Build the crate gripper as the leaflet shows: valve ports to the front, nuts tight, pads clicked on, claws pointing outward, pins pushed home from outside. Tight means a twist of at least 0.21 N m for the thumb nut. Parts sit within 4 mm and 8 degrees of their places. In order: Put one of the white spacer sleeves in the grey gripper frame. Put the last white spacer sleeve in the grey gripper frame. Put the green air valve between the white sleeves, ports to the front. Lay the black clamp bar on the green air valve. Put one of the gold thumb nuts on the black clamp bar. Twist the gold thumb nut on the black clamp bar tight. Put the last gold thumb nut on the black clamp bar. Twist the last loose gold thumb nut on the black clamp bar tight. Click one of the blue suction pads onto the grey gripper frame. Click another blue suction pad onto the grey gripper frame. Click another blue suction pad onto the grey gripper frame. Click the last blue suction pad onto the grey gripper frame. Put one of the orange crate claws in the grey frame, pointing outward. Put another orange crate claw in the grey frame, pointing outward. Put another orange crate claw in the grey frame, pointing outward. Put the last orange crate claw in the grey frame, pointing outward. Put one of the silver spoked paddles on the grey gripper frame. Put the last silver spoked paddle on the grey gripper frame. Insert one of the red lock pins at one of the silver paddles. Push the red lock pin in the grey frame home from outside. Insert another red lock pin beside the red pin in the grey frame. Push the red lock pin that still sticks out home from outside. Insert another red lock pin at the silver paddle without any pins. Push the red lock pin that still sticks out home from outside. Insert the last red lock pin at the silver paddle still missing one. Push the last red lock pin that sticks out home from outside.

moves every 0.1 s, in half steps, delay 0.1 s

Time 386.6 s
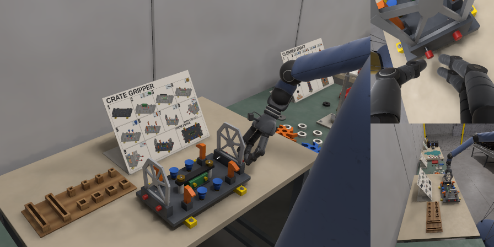C530 R560713554455582466474524593022t500477677i515522678m485522678e670582519

R479500519
R478498500
R481496488
R484496483
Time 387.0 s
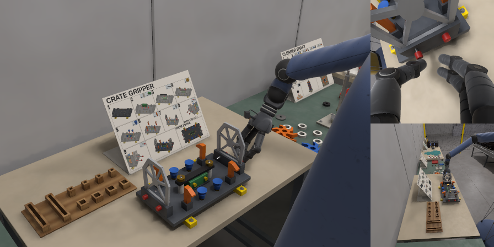C530 R556714558455582466474525593022t500477677i515522678m485522678e665583521

R489496488
hold
hold
hold
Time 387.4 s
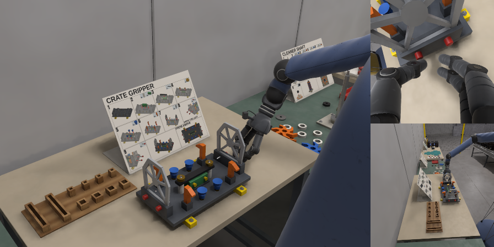C530 R555714557455582466474524593021t500478676i515522678m485522678e665583521

hold
hold
R514484509505500495500t500494500i500504500m500504500e495486505
R530468525510500488500t500483500i500512500m500512500
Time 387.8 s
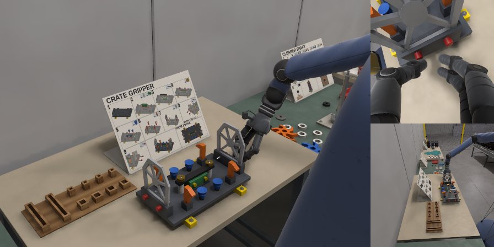C530 R555714557455583466474524593022t500478676i515522678m485522678e665583521

R535430530513500483500t500485500i500513500m500513500
R529398523514500481500t500491500
R526382519516500478500m500505500e512440500
R522386516516500478500
